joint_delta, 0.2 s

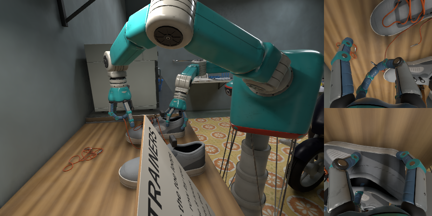R joints 92 8 -82 86 80 -58 -73, 369 172 54, 9 39 -92, -99 16 -3, 91, tips 0 -57 123, 59 0 123, 0 48 123, -54 0 123. L joints 110 72 -116 91 -65 71 -85, 494 383 143, 0 1 -100, -40 -92 -1, 0, tips 0 6 112, 74 0 122, 0 -6 112, -75 0 123. Torso joints 458. Base. Camera 100 817 364, 43 -85 -30, -89 -45 -3

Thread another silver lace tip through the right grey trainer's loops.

R497500501498504501497485t499536494i458486494m492467492r548488486 L422427529389501480327500t500488489i500500500m500518484r499500499 B500500500
